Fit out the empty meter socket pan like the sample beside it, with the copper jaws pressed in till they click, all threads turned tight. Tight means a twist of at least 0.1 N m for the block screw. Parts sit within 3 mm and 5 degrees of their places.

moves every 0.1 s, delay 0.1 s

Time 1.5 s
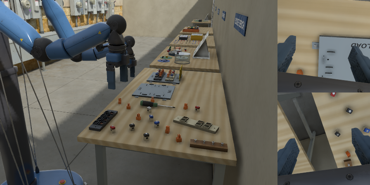C520 R477577477500600500538500592094e402544489 L484613616500600500538500593094e406570604

hold
B502501500
B508503499
B515506498
B521508497
B525509496
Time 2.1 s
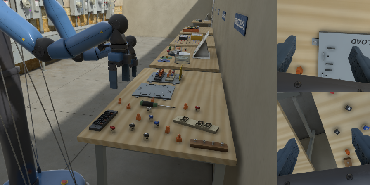C520 R480577477500600500539500592094e405544489 L488612616500600500538500592094e410570604

L503502500 B528510496
B527510496
R499499500 B525510496
B520508497
B513505498
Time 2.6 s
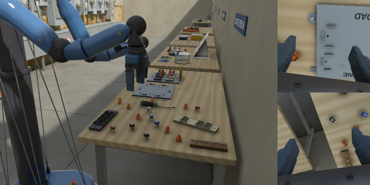C520 R496578474500600500540500592094e420544487 L505613612500600500540500592094e426570602

B506502499
hold
hold
hold
hold
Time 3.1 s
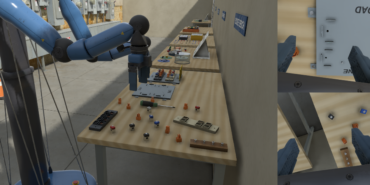C520 R498577474500600500540500592094e423544487 L507613612500600500540500592094e430570601

hold
R489517502 L494501488500505500482
R473533504 L485500474500512500500
R458540505 L476499462500517500500
R450539506 L471498456500520500500
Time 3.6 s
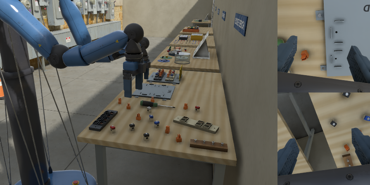C520 R493585475500600500540500592094e418550487 L505613607500600500548500588090e426572600

R447536507 L470498453500521500500
R448531508 L472499453500521500500
R450526508 L473501454499521500500
R451522508 L473501454499521501500
R450518507 L472500454500521501500
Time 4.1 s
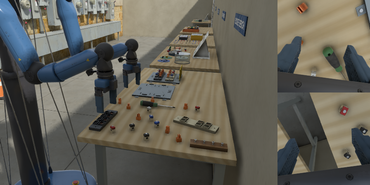C520 R462604479501600500540500592094e390569492 L488613579500600500580500560076e413575594

R449514507 L472500453500521500500
R449511507 L472501453499522500500
R449508507 L472502453499522500500
R450504508 L472503453499521500500
R451501508 L473505453499521501500
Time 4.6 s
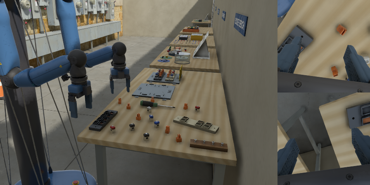C520 R434610483501600500540500592094e362576497 L472614553501600501597499522076e406576593

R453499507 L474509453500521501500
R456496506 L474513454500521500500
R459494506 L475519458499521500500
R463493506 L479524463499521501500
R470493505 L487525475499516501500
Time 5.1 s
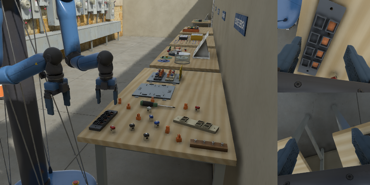C520 R410609487500600500540500592094e337574502 L457621529500600501598500482076e405576589

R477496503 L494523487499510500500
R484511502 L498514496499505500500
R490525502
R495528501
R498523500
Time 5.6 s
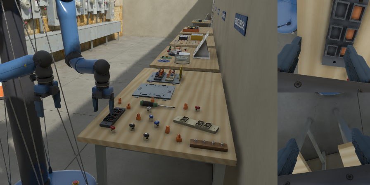C520 R400614488500600500540500592094e324571505 L455629524500600500595500469076e406575587

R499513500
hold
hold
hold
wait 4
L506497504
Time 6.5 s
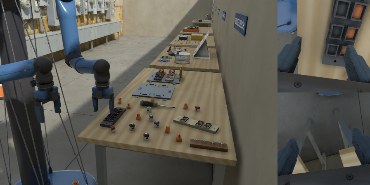C520 R400619488500600500540500592094e322570506 L455629524500600500595500469076e406575587

L513495509
L520497513500499500500
L523499516500498500500
L519502514
L513504509501499499500
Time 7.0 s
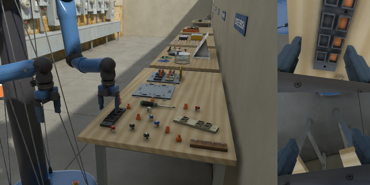C520 R400619488500600500540500592094e322570506 L463628529500600500596500470076e408575587

L506503504
hold
L500500500500500500500
hold
L500502500
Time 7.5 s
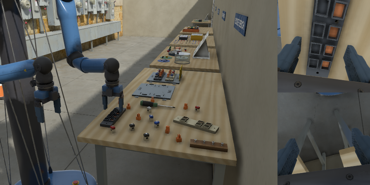C520 R400619488500600500540500592094e322570506 L466629532500600500596500471076e408575587

L500514500
L501526500
L501525500
L500517500
L499508500
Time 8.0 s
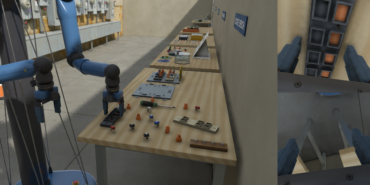C520 R400619488500600500540500592094e322570506 L466638532500600500596500471076e409575587

hold
L500500500
L500500500500500500460
L500500500500499500460
L500499500500499500460
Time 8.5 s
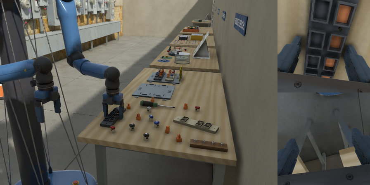C520 R400619488500600500540500592094e322570506 L466640532500600500596500471076e409575587

hold
hold
L500500500500501500460
L500500500500501500490
L500500500500500500490
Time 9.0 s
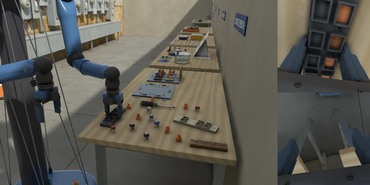C520 R400619488500600500540500592094e322570506 L466640532500600500596500471057e409575587

L500500500500500500490
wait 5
L500486501
L501473504
L507471515
L513476528
L518485539500499501500
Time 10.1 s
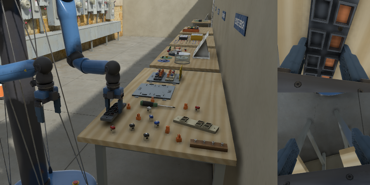C520 R400619488500600500540500592094e322570506 L468631535500600500596500471057e408575588

L521495546
L522499548
L522500548
L522500549
L522499549
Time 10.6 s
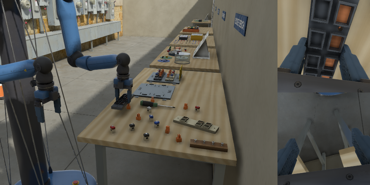C520 R400619489500600500540500592094e322570506 L478628556499600500596501472057e407576593

L523499548500499499500
L523499548
L523499549
L523499549
L523500549
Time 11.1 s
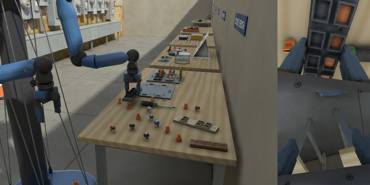C520 R400619488500600500540500592094e322570506 L491628586500600499596500473057e412575595

L523500549
L523499548
L523500549501499500500
L523501549
L523501548
